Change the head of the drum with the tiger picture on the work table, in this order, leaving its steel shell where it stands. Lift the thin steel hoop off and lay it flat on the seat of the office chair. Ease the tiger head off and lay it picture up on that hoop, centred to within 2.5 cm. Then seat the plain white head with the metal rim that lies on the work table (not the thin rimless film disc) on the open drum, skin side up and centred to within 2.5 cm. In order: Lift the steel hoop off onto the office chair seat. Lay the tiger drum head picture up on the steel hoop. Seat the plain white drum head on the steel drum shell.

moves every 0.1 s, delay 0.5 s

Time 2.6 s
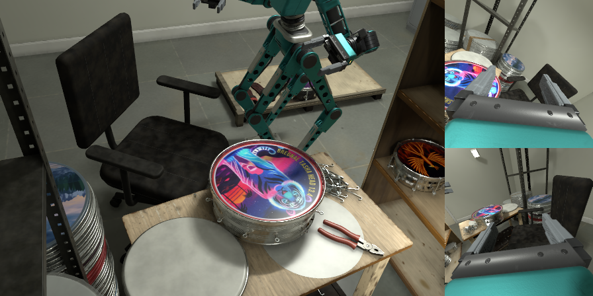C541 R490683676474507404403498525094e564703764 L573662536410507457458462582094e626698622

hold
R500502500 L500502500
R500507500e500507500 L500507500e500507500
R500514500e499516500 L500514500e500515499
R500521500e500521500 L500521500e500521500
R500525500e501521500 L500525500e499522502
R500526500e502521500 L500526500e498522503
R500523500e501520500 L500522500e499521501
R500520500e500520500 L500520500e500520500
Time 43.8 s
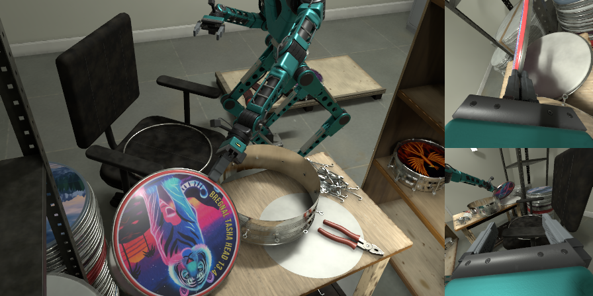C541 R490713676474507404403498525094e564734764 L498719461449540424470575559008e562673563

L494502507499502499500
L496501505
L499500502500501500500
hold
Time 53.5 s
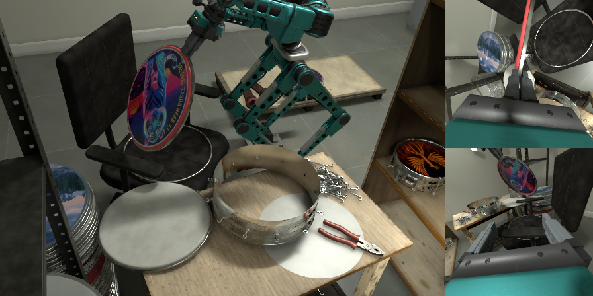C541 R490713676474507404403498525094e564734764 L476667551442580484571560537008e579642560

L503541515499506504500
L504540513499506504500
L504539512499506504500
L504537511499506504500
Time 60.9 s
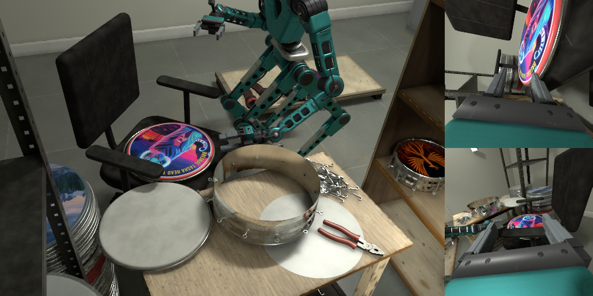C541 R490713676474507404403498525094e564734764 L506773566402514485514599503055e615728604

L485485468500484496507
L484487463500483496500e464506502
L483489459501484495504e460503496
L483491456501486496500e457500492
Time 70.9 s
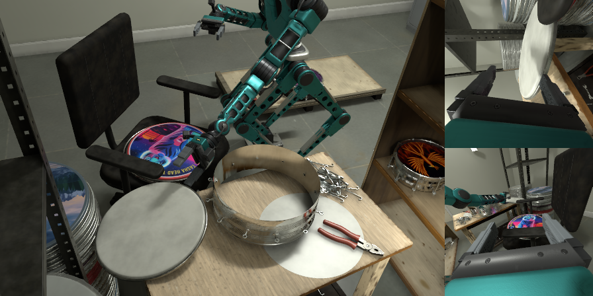C541 R490713676474507404403498525094e564734764 L475744490446525420530595510093e546707591

L502505501499501501500
L501504501499501501500
L501503500500501501500
hold
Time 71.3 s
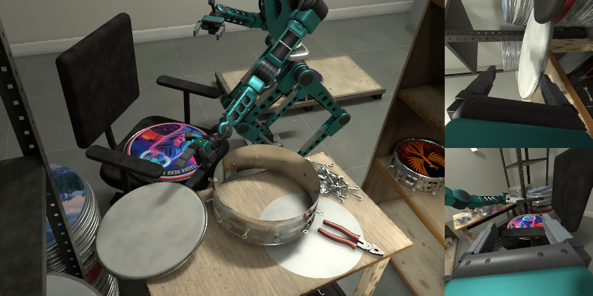C541 R490713676474507404403498525094e564734764 L476745490444523421528596508093e546708591

hold
hold
L500500499500500499500
L499501498501500499500
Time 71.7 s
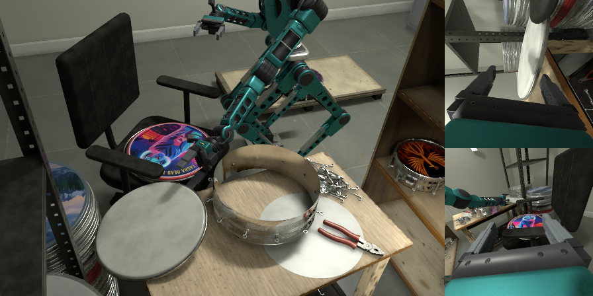C541 R490713676474507404403498525094e564734764 L476747491442521421526596507093e546707591

L498501498502500499500
L498501498502501499500
L498500498501501499500
L498500498501500499500
L498501499502500499500
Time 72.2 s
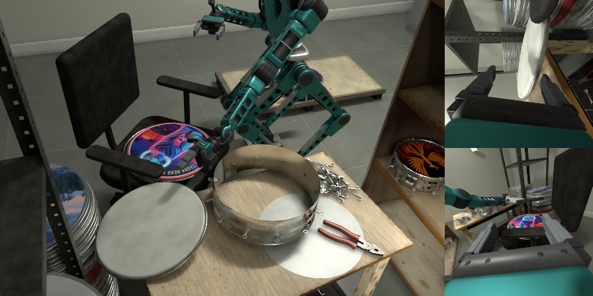C541 R490713676474507404403498525094e564734764 L476747490442521422526596507093e546707590

L499500498502500498500
L499500497
L498500498501500499500e501491491
Le501490492
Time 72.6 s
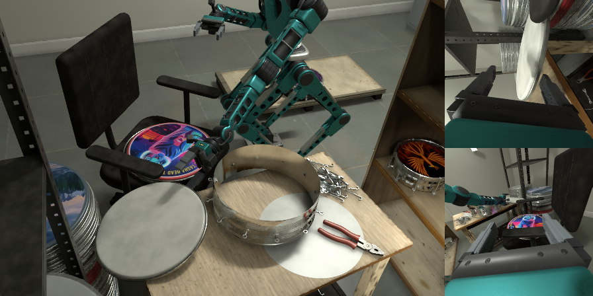C541 R490713676474507404403498525094e564734764 L475747490442524423528596509093e546703587

hold
L500500500
L500499499
L499498499
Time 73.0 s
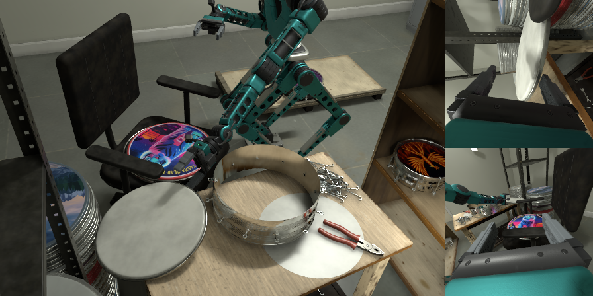C541 R490713676474507404403498525094e564734764 L475748489442528423530595512093e546701584

L499498499
L499497499
L499497499
L499496498499500499500
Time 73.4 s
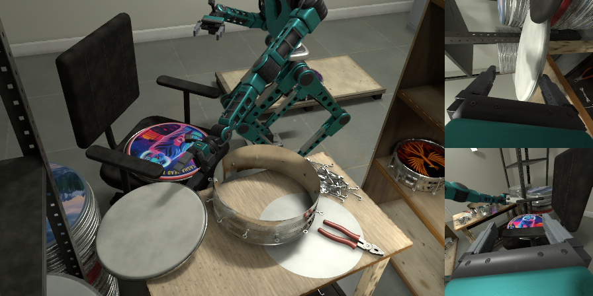C541 R490713676474507404403498525094e564734764 L475747488442527423530595512093e546700583

L500496498
L500496499
L500497500500500499500e498504506
L499497500499499499500e497506507
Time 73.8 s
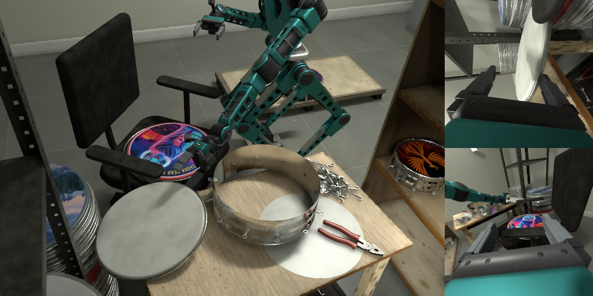C541 R490713676474507404403498525094e564734764 L474746488442528423530595512093e546699583

L499497499e498504504
L499497499
L500499500
hold
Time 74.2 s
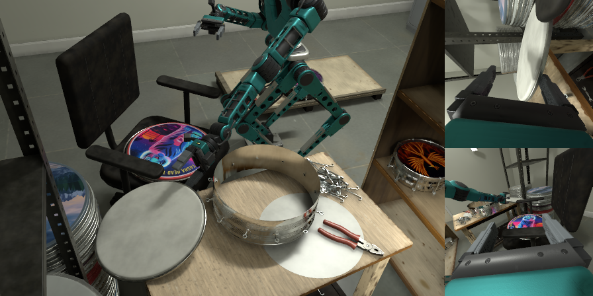C541 R490713676474507404403498525094e564733764 L474744487443528423531594511093e546699584

hold
L500500500
L500499499
hold
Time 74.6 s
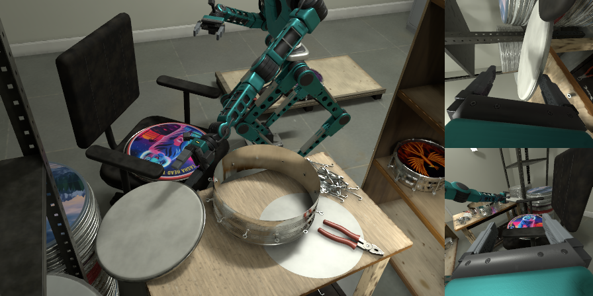C541 R490713676474507404403498525094e564734764 L474743487443527422531594510093e545700585

L500499499
L499499499
hold
L499498499499501500500e501494494
Le502493493
L500499498
L500499499e502496495
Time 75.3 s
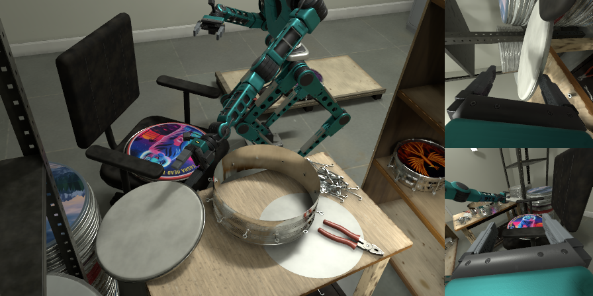C541 R490713676474507404403498525094e564734764 L474743487443528422532594510093e545699584

Le502496496
hold
L500501500
hold
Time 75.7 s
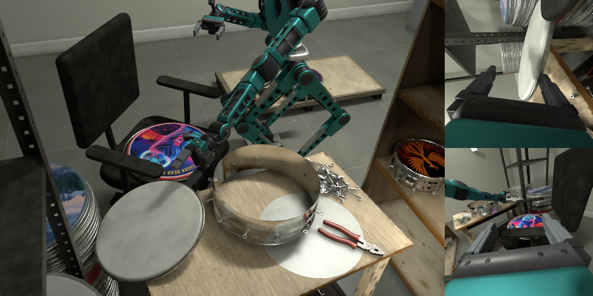C541 R490713676474507404403498525094e564734764 L474743487443527423532594509093e546697582

hold
hold
L499499499500500499500
hold
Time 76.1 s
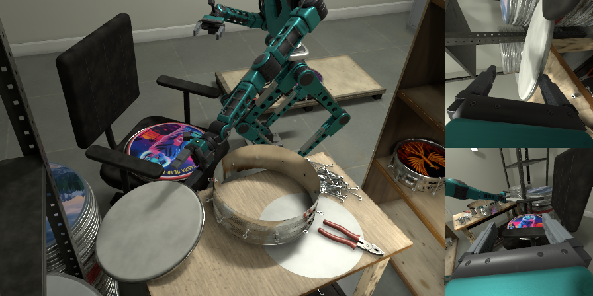C541 R490713676474507404403498525094e564734764 L473742486443527423532594509093e546696581

L499498499501500499496e497502504
L499498500501500499500
L500499500500500499494
L500500500501500499500
L500500500501500498495
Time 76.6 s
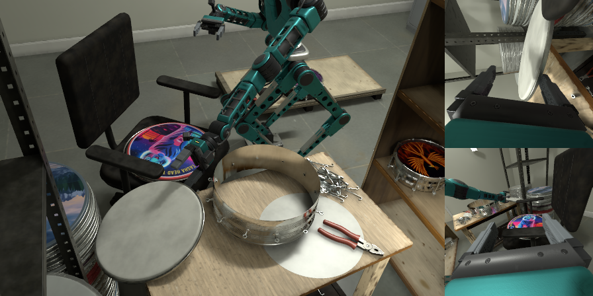C541 R490713676474507404403498525094e564734764 L473742486443527423532594510093e546696581

Le502502500
L500500500500501499495
L499501500501501499500
L500499499501500499495
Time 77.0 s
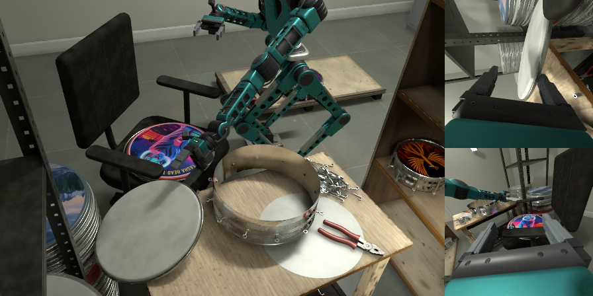C541 R490713676474507404403498525094e564734764 L473742486443529423534594510084e545696582

hold
L499500500501500499495e502501499
L499500500501501499500e503501498
L500501500500501498496e503499498
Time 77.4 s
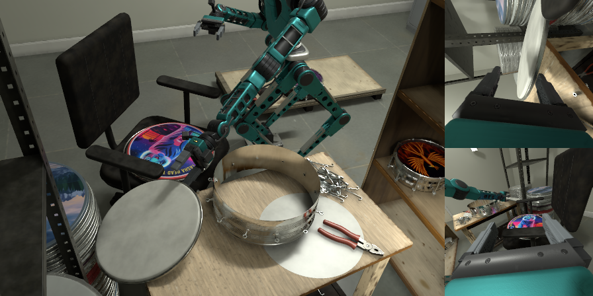C541 R490713676474507404403498525094e564734764 L473742486443531424536593511075e546696581

Le502499498
L500500501501500499500
hold
hold
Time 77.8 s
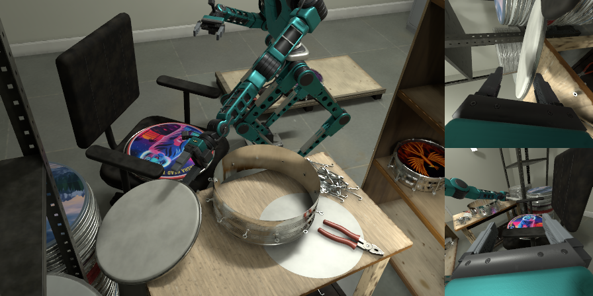C541 R490713676474507404403498525094e564734764 L473742486444533424537592512065e546696581

hold
hold
hold
hold
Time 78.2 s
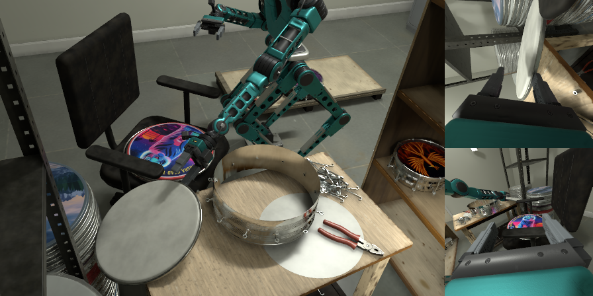C541 R490713676474507404403498525094e564733764 L473742486444535425539591513061e547694580

hold
Le501502501
hold
L500500500e502504501
Le502503501
L504499499500499500496
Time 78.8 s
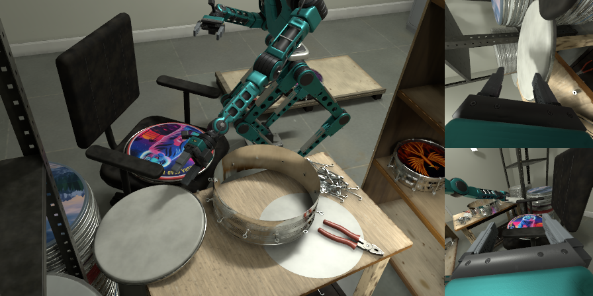C541 R490713676474507404403498525094e564733764 L473742486444535425539591513061e547694580

L506498505500498502500e518529507
L504500514501499504490e526543512
L502504526502501505500
L509500528502500506495
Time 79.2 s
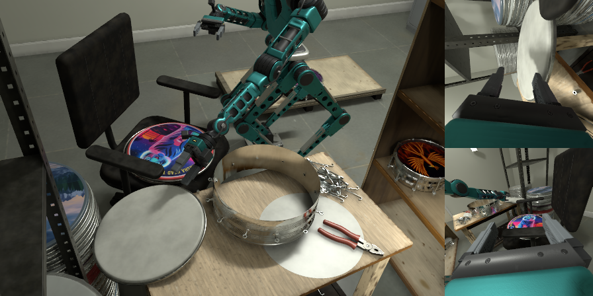C541 R490713676474507404403498525094e564733764 L473742486444535425539591513061e547696580

L514504534502501506500
L516508539501504505496
L517512544500506505500
L517514547500507505496
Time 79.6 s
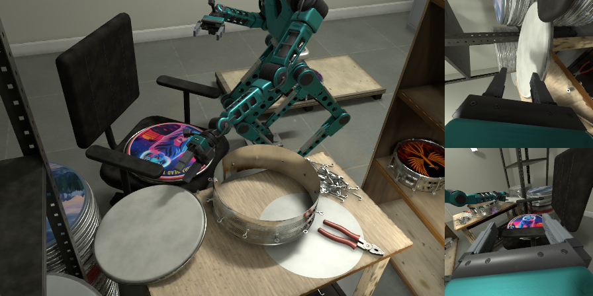C541 R490713676474507404403498525094e565733764 L474742490444534424535592515051e553705583

L517514548501508504500
L518514548501508504495e541515520
L518515548501509504500
L518517547500510504496
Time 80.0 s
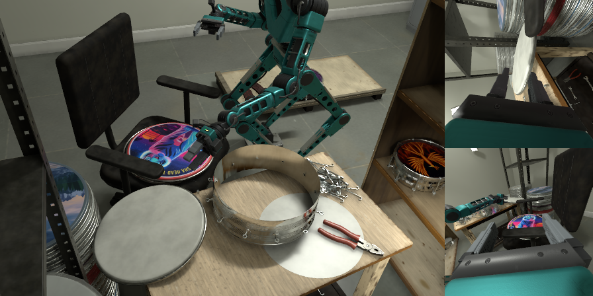C541 R490713676475507404403498525094e564733764 L481745509437530428528595516042e573725595

L518518546500511505500
L519520544500513505497
L519521540500516505500
L518521534500517505497
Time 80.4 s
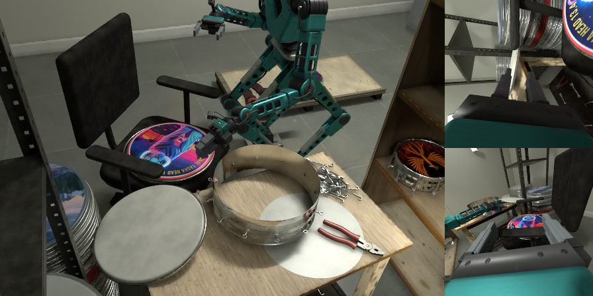C541 R490713676475507404403498525094e564733764 L489752530427528437524596514033e591732605

L517522529499517504500
L516521526499517504500
L516521524499517504500
L516521523499517505495
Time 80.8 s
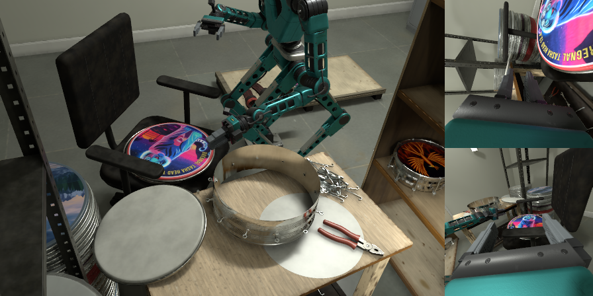C541 R490713676474507404403498525094e564733764 L496759548417523450520597511026e603733610

L514523522500517504500e497496490
L510526519500516504500e486500491
L502528514500514504500e475504492
L496526508499510503500
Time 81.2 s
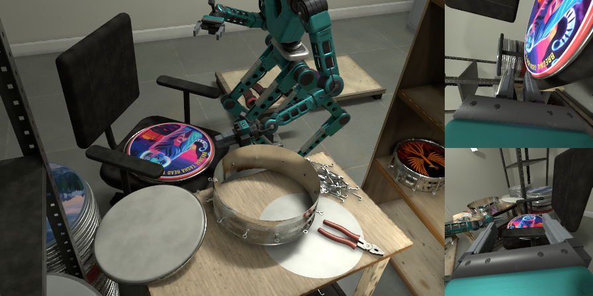C541 R490713676474507404403498525094e564733764 L503768561405517473516599505023e615728605

L493522505500508502500
L493519503500506501500
L495513501500503501500
L497505501500501500500
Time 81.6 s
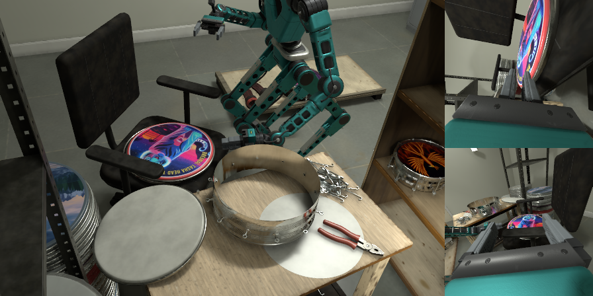C541 R490713676474507404403498525094e564733764 L509779570401510496510599501018e614726601

hold
L500500500
L501500499500500500497
L498501499500500501500
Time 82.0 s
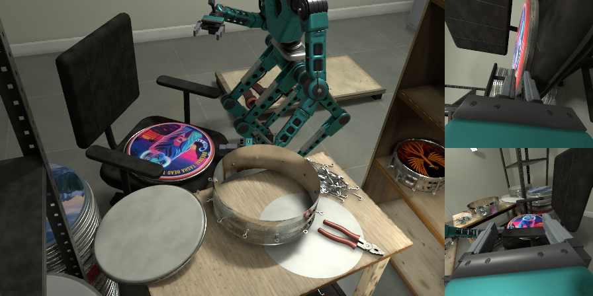C541 R490713676474507404403498526094e564733764 L506788572400507507507600500018e599729598

L494503499500499502500
L492504500500499502500
L492503501500499502500
L493501501
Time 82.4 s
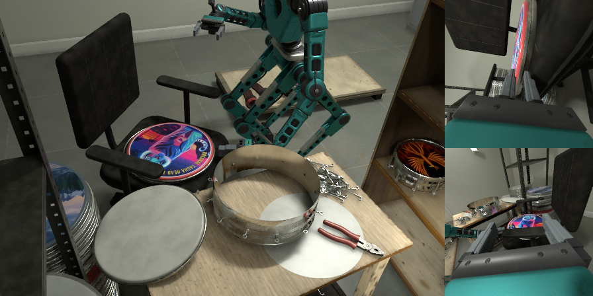C541 R490713676474507404403498525094e564733764 L505789572401507508507600500018e597729598

L495501500
L495500499
L495501500
hold
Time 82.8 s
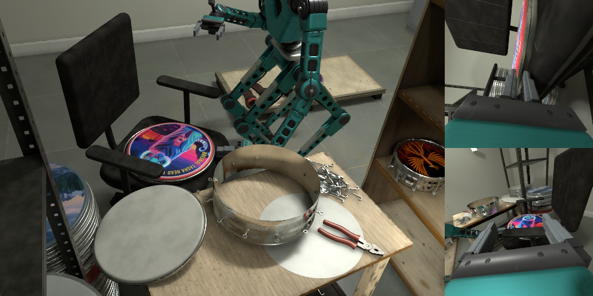C541 R490713676474507404403498525094e564733764 L503790572400504507504600500015e592730599

L499500501
L500500500500500500486
hold
L499500500
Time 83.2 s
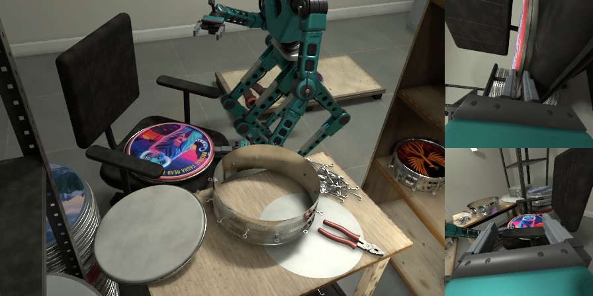C541 R490713676474507404403498525094e564733764 L501790572400503507503600500015e588730600

hold
hold
hold
L500495500
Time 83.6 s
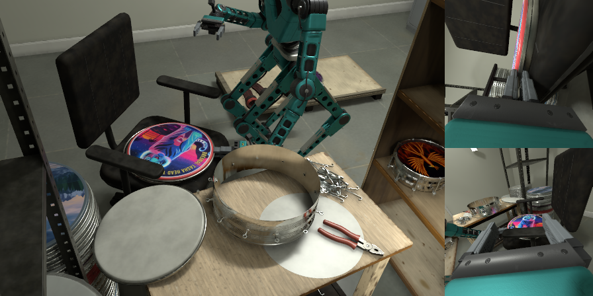C541 R490713676474507404403498525094e564733764 L500790572400503507503600500009e587730600

L500490500500501501500
L500485500
L500482500
L500482500500501500500
L499484501
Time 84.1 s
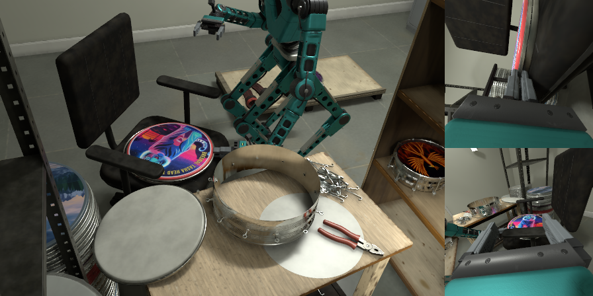C541 R490713676474507404403498525094e564733764 L500790572400504507504600500008e588730599

L500490501
L500496501
hold
hold
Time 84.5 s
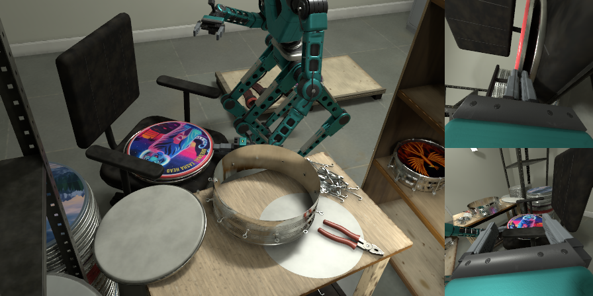C541 R490713676474507404403498525094e564733764 L500785572400504507504600500008e595729598

L499491500499500498500
L497482499499500496500
L496474499499500494500
L495470501499501492500
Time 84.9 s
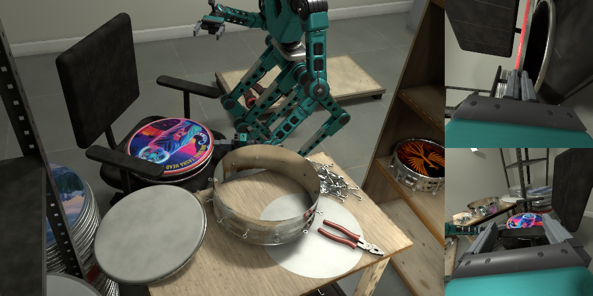C541 R490713676474507404403498525094e564733764 L500781572400504508504600500008e600728597

L495467502499501492500
L493466502500500492500
L491464504500500491500
L489461506500500491500
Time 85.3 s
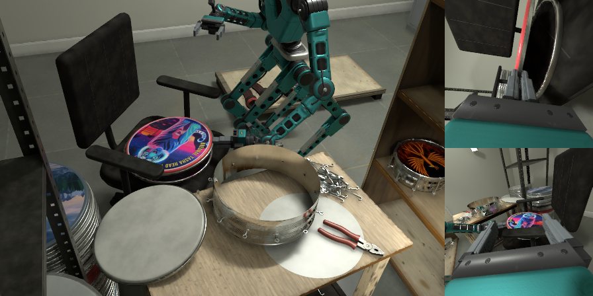C541 R490713676474507404403498525094e564733764 L499776572401510508510600499008e604726595

L487459508500500491500
L486457509500499490500
L485457509500498489500
L485457508500498489500e475451474
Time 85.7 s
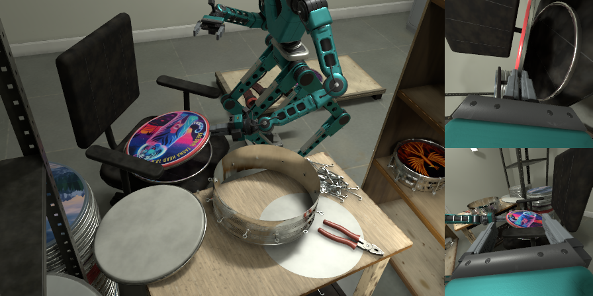C541 R490713676474507404403498525094e564733764 L495759573404526507526597498008e613712580

L484458506500498489500e478467485
L482459507501498489500e479482492
L481459509502497489500e476493496
L482458509502497490500e473500499
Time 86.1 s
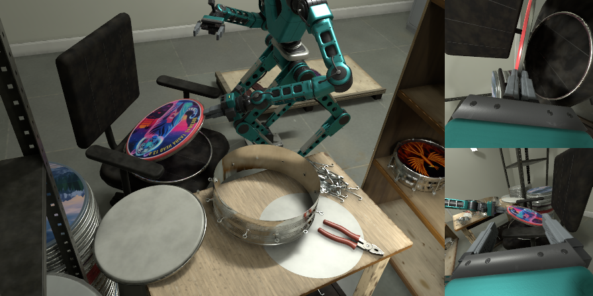C541 R490713676474507404403498526094e564733764 L490743576409540506540592499009e610697568

L483457506502497490500
L485455501502496491500
L489453494502494494500
L493452488502492496500
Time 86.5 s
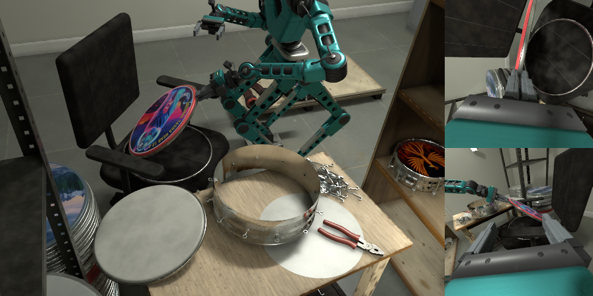C541 R490713676474507404403498526094e564733764 L483725579417556502556583502009e600681559

L495451483502492497500
L495451480502491498500
L497455473503490499500
L499461466503489499500
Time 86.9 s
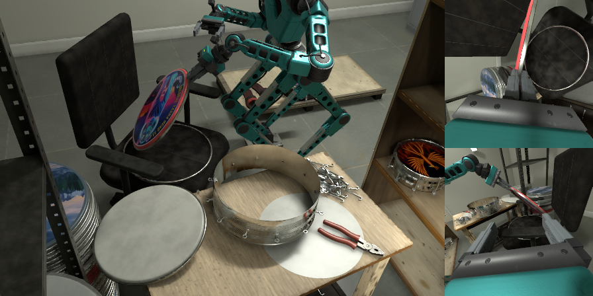C541 R490713676474507404403498526094e564733764 L476706580427569500568573508009e587681559

L502470458502487499500
L504479452502486500500
L505487447502486501500e501490498
L506492446501486501500e503492498
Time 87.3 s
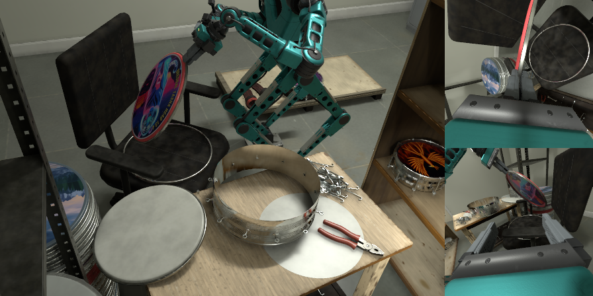C541 R490713676474507404403498526094e564733764 L474683571432573492570568522009e575676559

L505497448501486503500e503494498
L504503448501485504500e502499499
L502508450500485505500e502500499
L501512454499486506500
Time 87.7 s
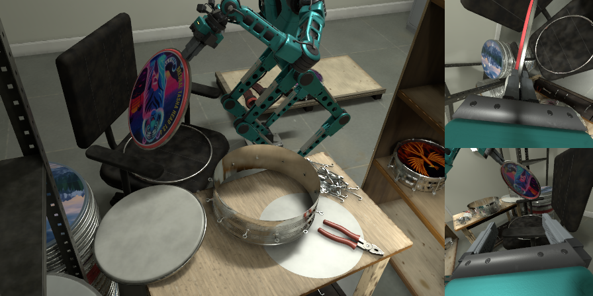C541 R490713676474507404403498526094e564733764 L476673550436575482565565538008e573671559

L501516456499486506500
L499519458499486507500
L498521461499487508500
L498522462499487508500
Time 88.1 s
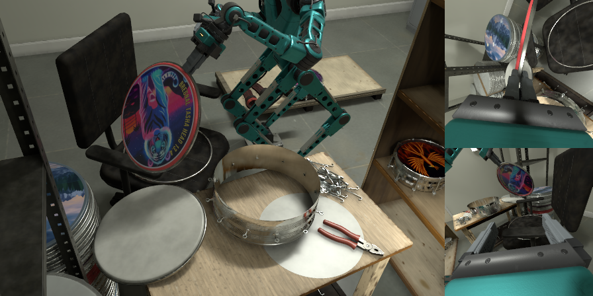C541 R490713676474507404403498525094e564733764 L478673530438573471554567551009e574670559

L497524464497487508500
L496527468496488508500
L496530472495490509500
L496531476493491509500
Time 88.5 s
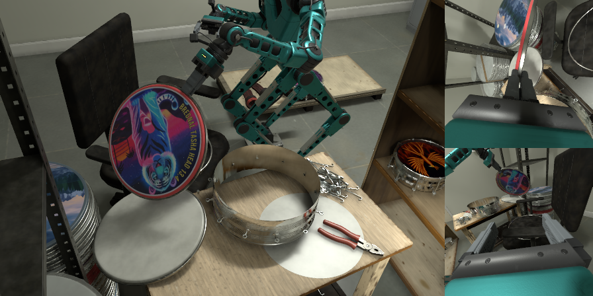C541 R490713676474507404403498525094e565733764 L478680510439567457536572560009e575672559

L495532480492491509500e493515504
L494532483492492509500
L494532485491493509500
L495531486491494509500e483526515
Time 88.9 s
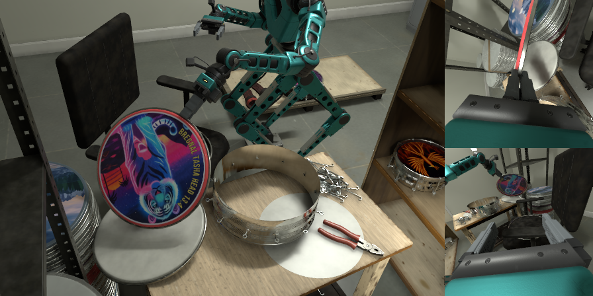C541 R490713676474507404403498525094e565733764 L478691495441557443515577562009e573677560

L496529489491495507500e481527519
L498526492492495505500e479523520
L499521495493496503500e480518518
L499517497494497502500e481513517
